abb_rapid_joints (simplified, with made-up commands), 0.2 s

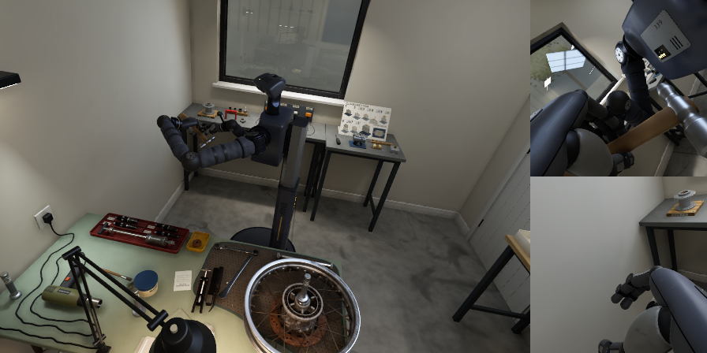R joints 26 17 -43 133 -22 -103 115, 516 -101 305, 71 41 -57, 50 -87 0, 47, tips 15 16 124, 24 77 125, 6 78 125, -10 40 66, -21 39 60. L joints 75 47 -62 89 151 -91 -81, 429 126 412, -26 -53 -81, 55 61 -57, 16, tips 15 -29 124, 21 -59 126, 5 -60 125, -12 -61 121, -27 -58 109. Torso joints 742. Base. Camera -302 1525 1157, 19 -82 -54, -95 -29 11
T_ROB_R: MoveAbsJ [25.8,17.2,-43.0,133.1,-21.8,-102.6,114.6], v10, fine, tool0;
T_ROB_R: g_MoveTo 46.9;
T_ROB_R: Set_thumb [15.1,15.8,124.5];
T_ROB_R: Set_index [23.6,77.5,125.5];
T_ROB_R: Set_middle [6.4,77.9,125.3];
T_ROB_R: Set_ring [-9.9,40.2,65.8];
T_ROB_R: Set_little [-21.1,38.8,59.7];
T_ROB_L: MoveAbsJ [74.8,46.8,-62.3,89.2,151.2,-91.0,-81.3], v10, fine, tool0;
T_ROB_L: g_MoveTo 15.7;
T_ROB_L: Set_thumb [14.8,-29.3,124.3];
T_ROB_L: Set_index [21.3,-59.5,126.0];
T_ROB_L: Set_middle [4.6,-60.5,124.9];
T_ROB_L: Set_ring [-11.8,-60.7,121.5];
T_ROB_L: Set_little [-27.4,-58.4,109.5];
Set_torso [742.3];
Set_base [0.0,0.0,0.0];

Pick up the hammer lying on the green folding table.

T_ROB_R: MoveAbsJ [25.7,17.2,-43.2,133.7,-22.2,-103.1,114.5], v30, fine, tool0;
T_ROB_R: Set_thumb [15.2,15.6,124.5];
T_ROB_R: Set_index [23.5,77.0,125.5];
T_ROB_R: Set_ring [-10.0,40.2,65.6];
T_ROB_R: Set_little [-20.9,38.8,59.7];
T_ROB_L: MoveAbsJ [74.9,47.3,-62.2,90.1,151.4,-90.7,-80.7], v30, fine, tool0;
T_ROB_L: g_MoveTo 0.3;
T_ROB_L: Set_thumb [17.8,-76.3,97.3];
T_ROB_L: Set_index [19.3,-29.9,110.8];
T_ROB_L: Set_middle [4.8,-52.4,121.8];
T_ROB_L: Set_ring [-11.8,-55.1,119.6];
T_ROB_L: Set_little [-26.4,-52.3,107.5];
Set_base [-6.2,0.0,0.5];
